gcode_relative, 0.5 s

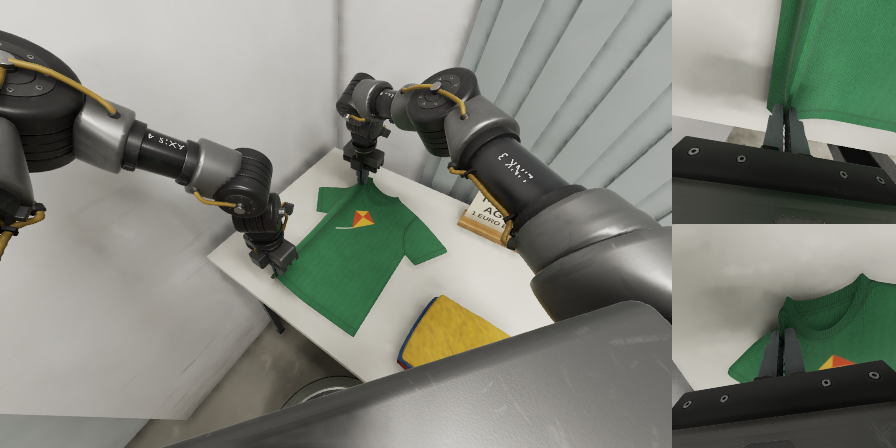R 695 -258 55, 6 -7 -100, -77 -64 0, 4. L 447 38 55, 0 0 -100, -77 -64 0, 4. Base. Head -15 52. Camera 122 -19 614, 59 -16 -79, -26 -97 0

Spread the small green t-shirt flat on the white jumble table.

T1 G91 G1 X-0.2 Y0.2 Z43.7 A0.0 B0.0 C0.0 S0.0
T2 G91 G1 X0.1 Y0.4 Z43.0 A0.0 B0.0 C0.0 S0.0
